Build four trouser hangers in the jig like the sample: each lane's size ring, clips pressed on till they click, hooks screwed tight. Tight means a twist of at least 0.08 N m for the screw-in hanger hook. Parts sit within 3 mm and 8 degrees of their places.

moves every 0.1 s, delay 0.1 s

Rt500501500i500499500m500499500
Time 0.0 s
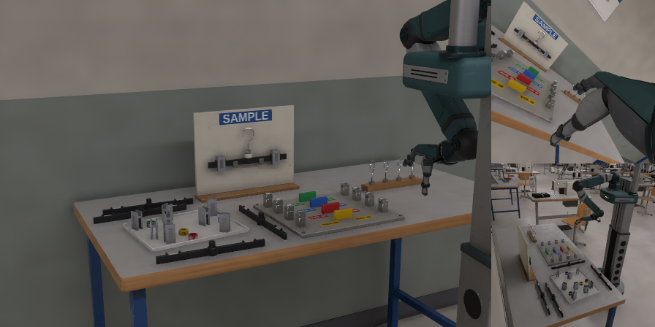C513 R620606647484588545481453586096t515488623i521606624m504606625e620510660

R494500508500498500500t500512501i500488501m500488500
R485500520500496499500t500512501i500486501
R471499517499490497500t500514501i500487500m500488500
R457499502499483495500t500512500i500488500m500488500
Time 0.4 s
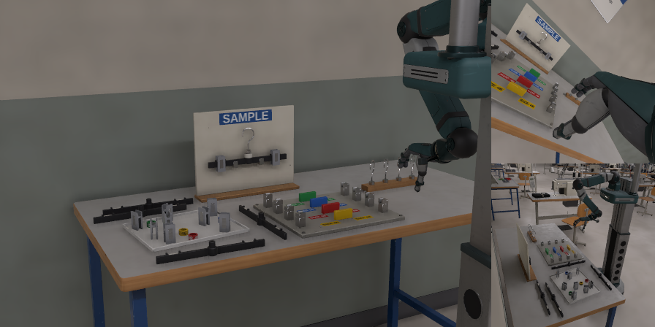C513 R613606653483589543473454584077t515501624i521591625m504594625e615503660

R449498491499479494500t500512500i500488500m500488500
R447498488500478493500t500512500i500488500m500488500
R447499488500479493500t500511500i500488500m500488500
R447499488500480493500t500510500i500488500m500488500
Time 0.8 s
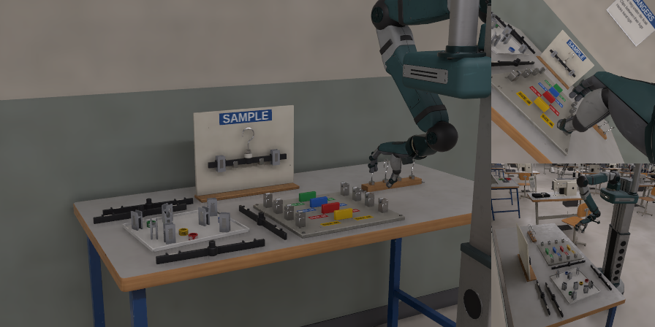C513 R591606649480591537444458571046t515516625i521576625m504578625e594494650

R446498486500480493500t500509500i500495500m500489500
R446498484501481494500t500508500i500495500m500495500
R448498481502481494500t500503500m500496500
R450498476502481493500i500499500m500499500
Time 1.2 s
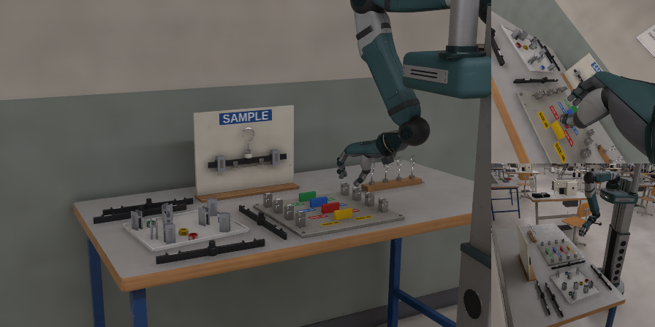C513 R568605643479592533422464551028t515525625i521568626m504569626e579484636

R453499470502481493500t501506498i500495499m500496499
R456499466502481494500t500501500i500499500m500499500
R459498462503481494500t500505499i500496499m500498499
R463498458503481494500t500499500i500502500m500501500
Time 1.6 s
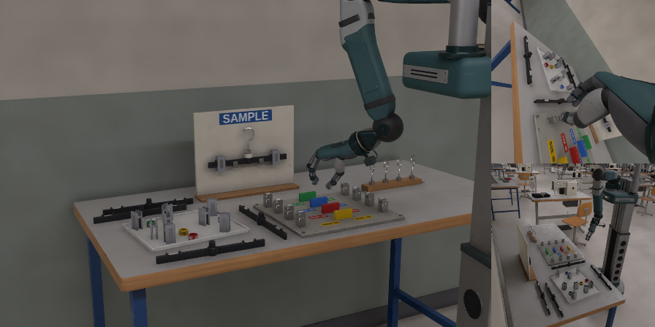C513 R548605630480593531407472525023t515528624i521565625m504566625e569477620

R467499455503481494500t500499500
R470499452503481494500
R472499451503482495500
R475498449504482496500
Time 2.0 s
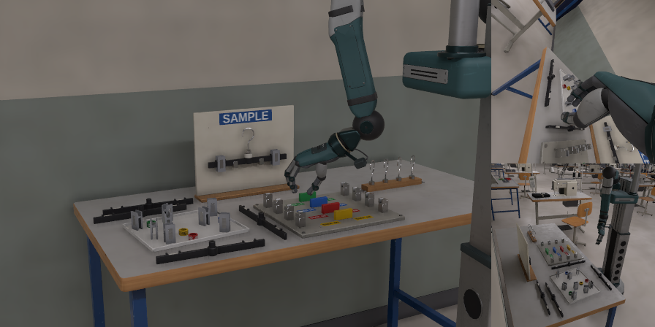C513 R535605611480593530402480496024t515527624i521567625m504567625e563472603

R478499448504482496500
R480499447504482496500
R483499446504482496500
R485499446504483496500
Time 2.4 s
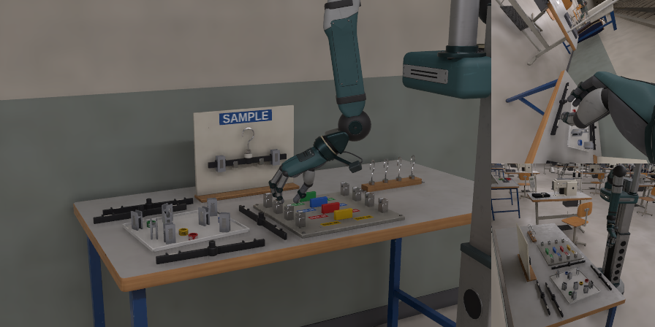C513 R525604589477593530406487468025t515527624i521567625m504567625e560469586

R486499445504483496500
R487499445504483497500
R488499445504484498500
R489499445504484498500
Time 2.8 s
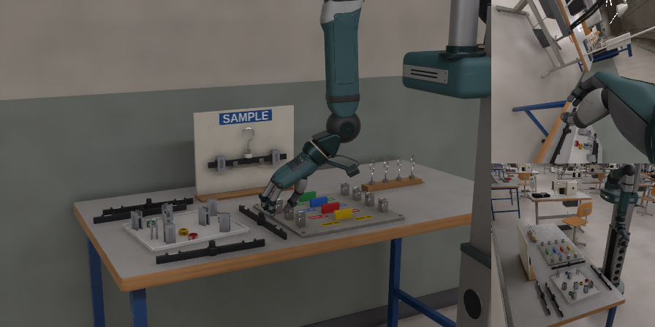C513 R519604566474592530417495445025t515527624i521567625m504567625e561468570

R490499451504486498500
R492499460503489498500
R496499474501493499500
R499500488
